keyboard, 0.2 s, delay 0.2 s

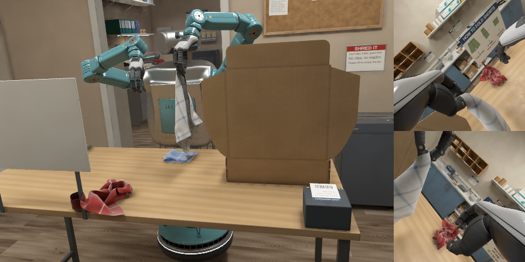R -247 179 1336, -1 98 -21, -2 -21 -98, 40, tips 15 19 124, 21 74 125, 4 74 125. L -63 114 1290, -4 100 -8, 39 9 92, 0, tips 14 -43 122, 21 -54 124, 4 -54 124. Base. Camera 536, -2 27 96, 100 7 0

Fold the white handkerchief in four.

R> x1
